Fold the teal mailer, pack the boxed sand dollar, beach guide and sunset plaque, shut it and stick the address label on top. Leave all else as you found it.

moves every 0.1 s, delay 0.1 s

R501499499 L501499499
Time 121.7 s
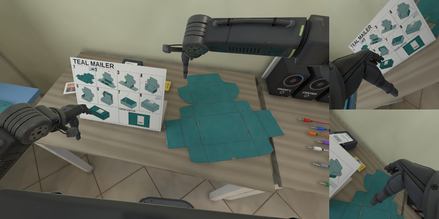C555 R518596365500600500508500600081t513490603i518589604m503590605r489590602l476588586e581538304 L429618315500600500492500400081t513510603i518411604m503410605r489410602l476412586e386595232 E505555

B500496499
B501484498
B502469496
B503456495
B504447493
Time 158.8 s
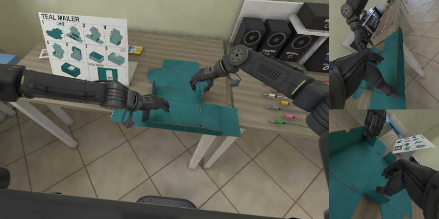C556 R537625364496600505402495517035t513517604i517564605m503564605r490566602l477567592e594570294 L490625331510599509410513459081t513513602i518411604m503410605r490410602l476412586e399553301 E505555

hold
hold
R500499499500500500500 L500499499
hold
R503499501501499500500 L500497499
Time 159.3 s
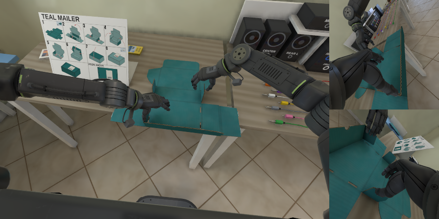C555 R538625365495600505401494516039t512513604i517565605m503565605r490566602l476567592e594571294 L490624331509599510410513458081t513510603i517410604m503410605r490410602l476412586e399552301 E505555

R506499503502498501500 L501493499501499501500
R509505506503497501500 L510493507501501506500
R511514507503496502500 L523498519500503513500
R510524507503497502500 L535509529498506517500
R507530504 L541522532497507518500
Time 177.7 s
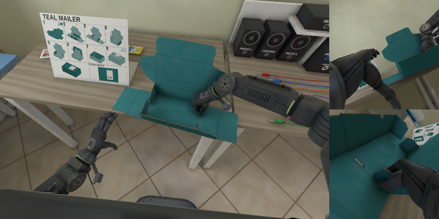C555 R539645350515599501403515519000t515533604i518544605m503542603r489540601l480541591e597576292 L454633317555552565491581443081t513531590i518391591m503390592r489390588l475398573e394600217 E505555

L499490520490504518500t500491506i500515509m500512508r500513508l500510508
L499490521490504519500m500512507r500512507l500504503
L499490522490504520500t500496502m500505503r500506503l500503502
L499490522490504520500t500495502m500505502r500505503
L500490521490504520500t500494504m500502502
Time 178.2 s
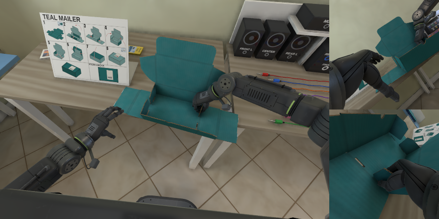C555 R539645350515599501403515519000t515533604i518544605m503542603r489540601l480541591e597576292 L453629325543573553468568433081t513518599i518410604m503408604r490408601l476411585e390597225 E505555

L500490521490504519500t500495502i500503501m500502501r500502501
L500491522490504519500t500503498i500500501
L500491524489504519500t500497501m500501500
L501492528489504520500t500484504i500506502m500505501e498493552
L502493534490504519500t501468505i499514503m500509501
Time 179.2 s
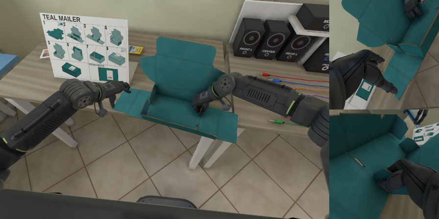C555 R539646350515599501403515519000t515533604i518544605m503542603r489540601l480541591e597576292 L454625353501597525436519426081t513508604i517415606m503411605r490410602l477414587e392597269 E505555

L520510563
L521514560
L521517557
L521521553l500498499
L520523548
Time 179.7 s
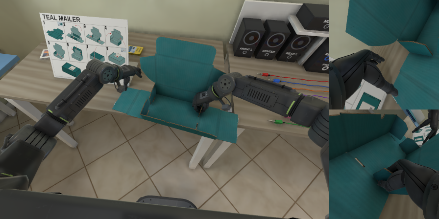C555 R539646350515599501403515519000t515533604i518544605m503542603r489540601l480541591e597576292 L462630381500597524435518426081t513510603i517415605m503410605r490410602l477414587e412599290 E505555

L517526541
L514528531
L509527517
L504524505
L500518494
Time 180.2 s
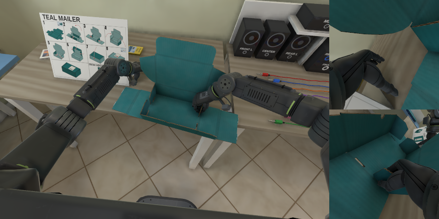C555 R539646350515599501403514519000t515533604i518544605m503542603r489540601l480541591e597576291 L469641398500597524435519426081t513510603i517414605m503410605r490410602l476412586e429596301 E505555

R502509499498500500500 L496511487501499500500
R502509499498497500500 L493504483501496500500
R502509499498495500500 L490503481500494500500
R502509499498493500500 L489503480500492500500
R502509499498492500500 L488504480500492500500t503504499
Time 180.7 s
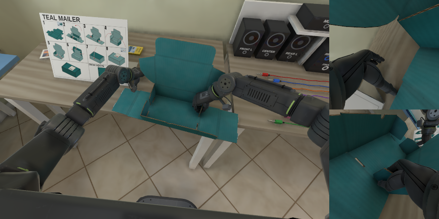C555 R539646350515599502402514516000t515533604i518544605m503542603r489540601l480541591e597576292 L467645393499597525438519424081t511508604i517414605m503410605r490410602l476412586e425600297 E505555

R501509500498492499500 L488503480500492499500
R501509500498494499500 L490503482500493499500t504505499
R500509500497496499500 Lt504506498
L497503495t504506498
L499503499500499500500t504506498
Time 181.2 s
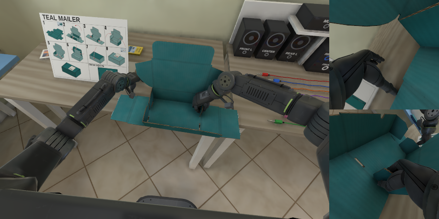C555 R539646350515599503401515506000t515533604i518544605m503542603r489540601l480541591e595577293 L463645385496597525446519418081t511509604i517414605m503410605r490410602l476412586e419605289 E505555

R501509499498500500500
hold
Lt504504499
R501509499497500499500
R501509499495500499500
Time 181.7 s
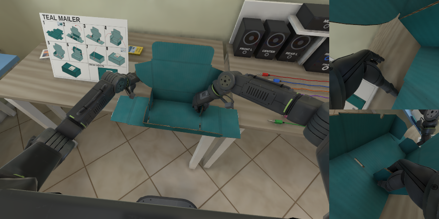C555 R539646350514599503401514505000t515533604i518544605m503542603r489540601l480541591e595577292 L463645385496597525447519418081t512511603i517414605m503410605r490410602l476412586e419605289 E505555

R501509500494500500500e492501505 L499503499
hold
hold
R500510499
hold
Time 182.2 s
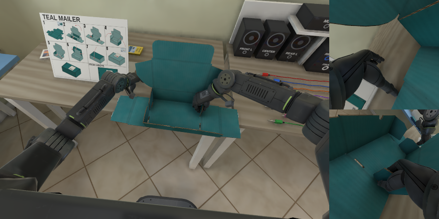C555 R539645350514599501401514504000t515533604i518544605m503542603r489539601l480541591e594576294 L463645385496597525447519418081t512510603i517414605m503410605r490410602l476412586e419605289 E505555

hold
L500487500
L499472497
L497461486503499495500
R501510499496501499500 L495464471506499490500t499499500
L493478456509499485500t497497501
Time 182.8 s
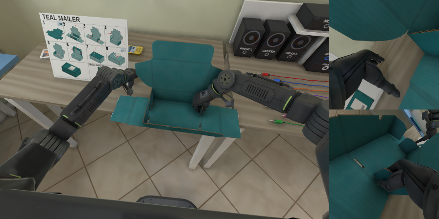C555 R539645350513599501401513504000t515533604i518544605m503542603r490539601l480541591e594576293 L462635382499596527448522418081t516514602i517414605m503410605r490410602l476412586e416604288 E505555

L491492446511499482500
L491501440512498481500
L491503438512498481500
L492504438512498481500
L492504438512499481500
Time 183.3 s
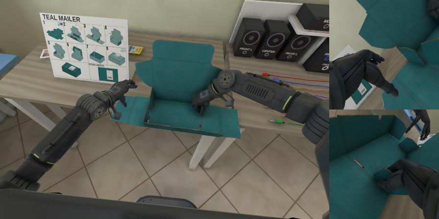C555 R539645351514599500401514505000t515533604i518544605m503542603r490539601l480541591e594576294 L460631357523587544460549423081t513511603i517414605m503410605r490410602l476412586e403610261 E505555

L492505438513499480500
R501510499 L491505439513498480500
L491505439512498480500
L491505440512498481500
L492505446511498483500
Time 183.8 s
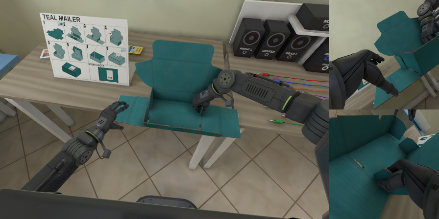C555 R539645351514599500401514505000t515533604i518544605m503542603r490539601l480541591e594576294 L457632327546564561482575436081t513511603i517414605m503410605r490410602l476412586e399606222 E505555

L494505456509499486500
L496503473506499491500
L498502488
L500502497
hold
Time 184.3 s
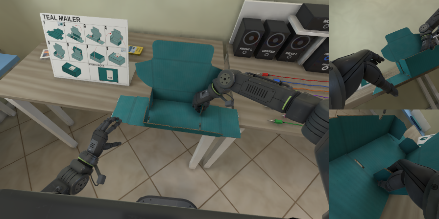C555 R539645351514599500401514505000t515533604i518544605m503542603r490539601l480541591e594576294 L455633316553552568493582443081t513511603i517414605m503410605r490410602l476412586e399602213 E505555

hold
hold
hold
L500501502
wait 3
L498514505501496496500t500505497i500492496m500495497r500495497l500497498
L496529509503491493500t500510495i500488494m500489494r500489494l500492494
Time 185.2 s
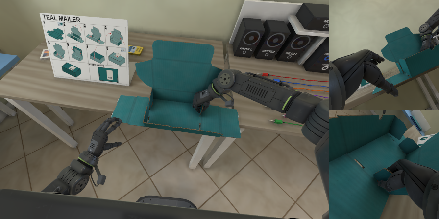C555 R539645351514599500401514505000t515533604i518544605m503542603r490539601l480541591e594576294 L455633316553551568493582443081t513511603i517414605m503410605r490410602l476412586e399602213 E505555

L495541512505487490500t501514491i500482489m500488492r500486491l499489491
L495546513506485489500t499515489i500482488m500484489r500487491l498487488
L495550513506485488500t499511490i500487490m500488491
L496553513506486489500t499506494i500492493r500493494
L498553511504490493500l499496496
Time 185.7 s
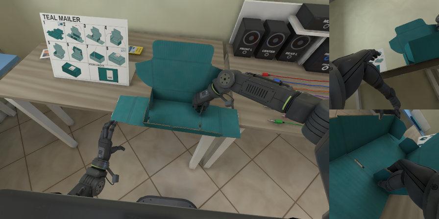C555 R539645351514599500401514505000t515533604i518544605m503542603r490539601l480541591e594576294 L452652321545536582518586452081t512530590i517392592m503391592r489393591l475397573e413614217 E505555

L500552511501494496500
L501544514
L502534519499499500500
L503520526
L504508529
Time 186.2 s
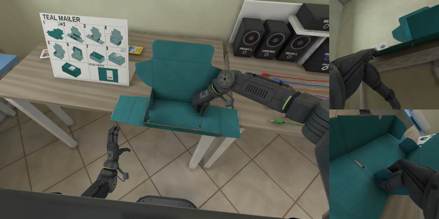C555 R539645351514599500401514505000t515533604i518544605m503542603r490539601l480541591e594576294 L452671328541531586527586457081t512531589i517390590m503389591r489389588l474396571e426624232 E505555

L504497529
L504490525
L503479516
L503471507
L502467501
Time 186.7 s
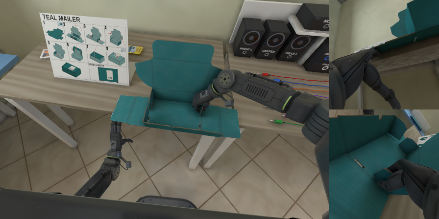C555 R539645351514599500401514505000t515533604i518544605m503542603r490539601l480541591e594576294 L454667338540532586526586456081t512531589i517390590m503389591r489389588l474396571e428625240 E505555

L502469500
L501479501
Li501499499
hold
hold
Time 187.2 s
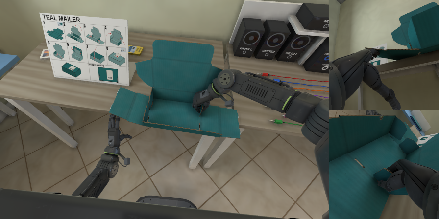C555 R539645351514599500401514505000t515533604i518544605m503542603r490539601l480541591e594576294 L455657338540532586526586455081t512531589i517391591m503389591r489389588l474396571e425623233 E505555

L500500500i502498499
L500499500500501500500t500498503i501502502m500503503r500502502l501503504
L501493500500503500500t500492507i501508506m500509507r500508507l502508508
L502485501500506500500t500489509i500512509m500513509r500511509l502511510
L502480501500508500500t500490507i501512509m500513509r500512509l501511509
L502479501500510500500i501511507m500512507r500513508l500510508
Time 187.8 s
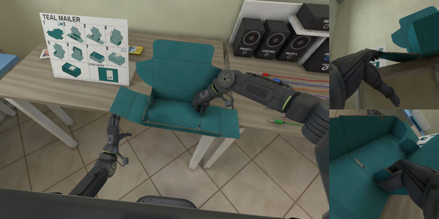C555 R539645351514599500401514505000t515533604i518544605m503542603r490539601l480541591e594576294 L455654338544532584524586454081t512523596i517400598m503399599r489398595l476405580e422622232 E505555

L503479501500510500500t500496502i501508505m500511505r500512506l500505504
L503478501500510501500t500496502i501507503m500505503r500506503l500504503
L503478500500509501500t500494503i501504502m500504501r500504501
L504478500499509500500t500493504
L507478499497509498500t500497501i501502501m500503500
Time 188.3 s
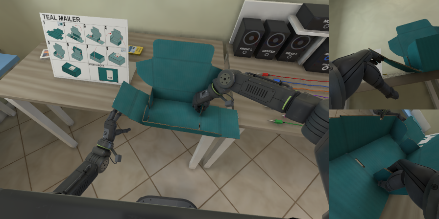C555 R539645351514599500401514505000t515533604i518544605m503542603r490539601l480541591e594576294 L456644337556533576517586451081t512514601i517413605m503411605r490411602l476413586e412618233 E505555

L510479497494509497500t500486503i501508502m500506501
L513480495491509497500t501475503i501513503m500508501
L515482494489509497500t501478502
L517482493488508496500t501486501i501506501m500503500
L518483493487508496500t500517498i501487496m500493499
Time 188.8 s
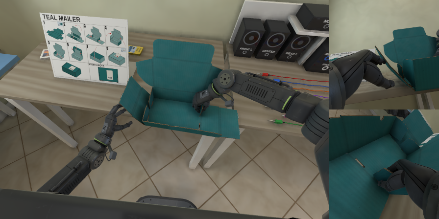C555 R539645351514599500401514505000t515533604i518544605m503542603r490539601l480541591e594576294 L462635335567538563513578439055t513490605i517425608m503419606r490412602l476413586e404613233 E505555

L521484492488507496500i502482495
L523486492490506497500i502480494
L525488492492505498500i502486495m500498500
L526491493494504498500i502491496
L526495495496503499500
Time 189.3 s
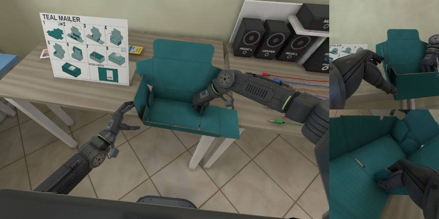C555 R539645351514599500401514505000t515533604i518544605m503542603r490539601l480541591e594576294 L472628331575544550511566426081t513508604i518408603m503412605r490412602l476413586e403612231 E505555

L524497497i501497499
L516499499i501498499
L508500500i501500500
Li501502501
Li501503501
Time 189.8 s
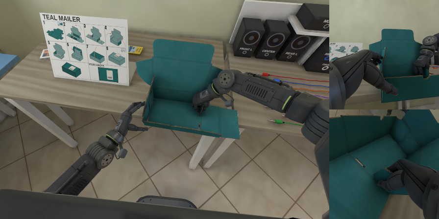C555 R539645351514599500401514505000t515533604i518544605m503542603r490539601l480541591e594576294 L479627330576544548510564424081t513509604i518406602m503412605r490412602l476413586e408615230 E505555

Li501504502
L501501501501500500500t500494501i500505502m500503500r500503500l500502501
L501502504505501498500t500488501i500511503m500509500r500509500l501506503
L501504507510501497500t500486501i500514503m500512500r500513500l501508504
L501505509514501496500t500495500i500512502m500512500r500512500l500505502
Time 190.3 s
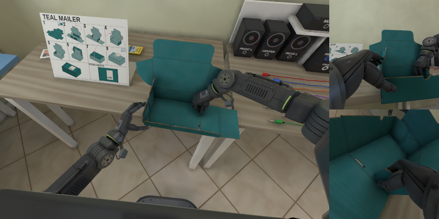C555 R539645351514599500401514505000t515533604i518544605m503542603r490539601l480541591e594576294 L479627330577541549511567427073t513501605i517411604m503418605r490418602l477417588e408615231 E505555

L501506509515501496500t499496500i500509501m500505500r500505500l500506503
L501506510515501496500t499500500i500507501m500504500r500503500l500505502
L502505510514502498500t499499500i500507501
L504504508508505505500i500507500
L506502507502508513500t499500500
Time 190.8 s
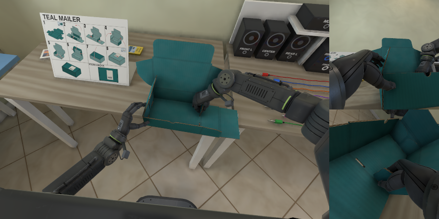C555 R539645351514599500401514505000t515533604i518544605m503542603r490539601l479541591e594576294 L479629334580525555513581443060t514496605i518420605m503427605r490427602l477425592e407616240 E505555

L507501505497509519500t499492500i500504501m500502500r500503500l500502500
L508501504495509521500i500502501m500503500
L508501504494509522500
L508501504494509522500t498496500m501504500
L507503503494509522500t499496500i500501500m501502500
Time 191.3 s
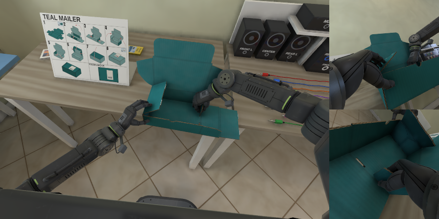C555 R539645351514599500401514505000t515533604i518544605m503542603r490539601l479541591e594576294 L482630335576549543483578440054t514492605i518424606m503428605r490430602l477427592e399610248 E505555

L505506502495509522500
L504507502496509521500
L503508502496508520500r500501500
L501506502497505514500r500501500
hold
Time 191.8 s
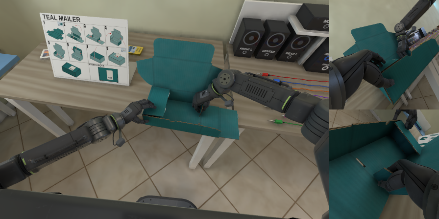C555 R539646351514599500401514505000t515533604i518544605m503542603r490539601l479541591e594576294 L483632335561573530453564439050t515489605i518424606m504428605r490427602l477427592e391599261 E505555

hold
Lt498502500i500499500r500501501
Lt498503500
L501502501499501501500t498503500i500498500m500500501
L500501501499504507500t499504500i500499500m500499501r499500500l500499500
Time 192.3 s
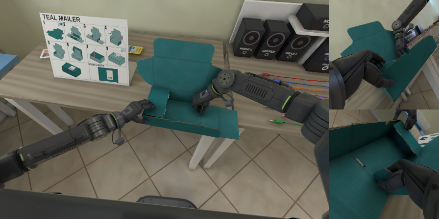C555 R539645351514599500401514505000t515533604i518544605m503542603r490539601l479541591e594576294 L483632335559575529450562440053t514491605i518424606m504428605r490427602l477427592e390596264 E505555

L499500502499508513500t499505500m500496501r499498500l500496499
L497499504499510518500t499506500m500495500r500496500
L496498504498511520500t499505500r500496500
L495498504498511520500t499504499m499498499r500497500l500498500
L495498504499512519500
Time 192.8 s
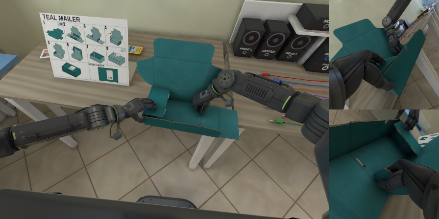C555 R539645351514599500401514505000t515533604i518544605m503542603r490539601l479541591e594576294 L482632336544587522431549447064t513498605i518423606m504422605r490422602l477424591e387583276 E505555

L498500504499515514500t500501500l500499500
L500502506499518509500t500499500l500499499
L499504509499519505500m500502501
L496504512500520504500t500499500m500502501e546434549
L496503512500522503500m500503501e544453537
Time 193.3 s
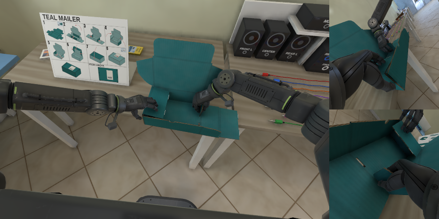C555 R539645350514599500401514505000t515533604i518544605m503542603r490539601l479541591e594576294 L481632338535593512413537467065t513499604i518422606m503421605r490422602l477424591e393557296 E505555

L498504510499523502500e538475527
L500507509498523503500e532494521
L501512510499521504500m500503500e530502518
L502516511500519506500e530508517
L504520511500516507500e528510514
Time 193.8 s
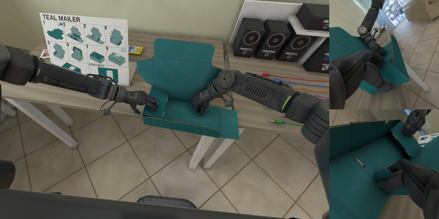C555 R539646350514599500401514505000t515533604i518544605m503542603r490539601l479541591e594576294 L480635342534594500406534498064t513499604i518422606m503422605r490422602l477424591e409546309 E505555

L504517508500511507500
hold
hold
Li500500499m500502501
hold
